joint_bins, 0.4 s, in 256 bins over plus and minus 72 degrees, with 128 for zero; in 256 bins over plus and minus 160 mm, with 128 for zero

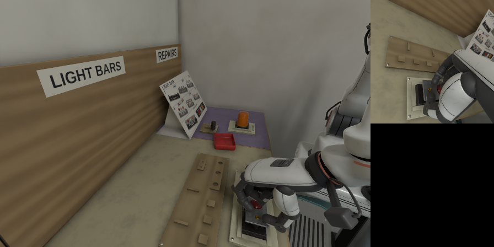R joints -84 18 101 -63 85 90, 252 514 67, 0 0 -100, 97 -25 0, 10, tips 23 45 155, 25 88 157, 9 62 101, -14 57 88, -31 56 81. Torso joints 380. Base. Camera 238 851 471, 50 -74 -45, -83 -56 0

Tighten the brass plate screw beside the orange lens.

129 119 135 128 120 119 18 128 128 128 128 128 128 128 128 132 128 128 130 129 128 130 128 128 128 128
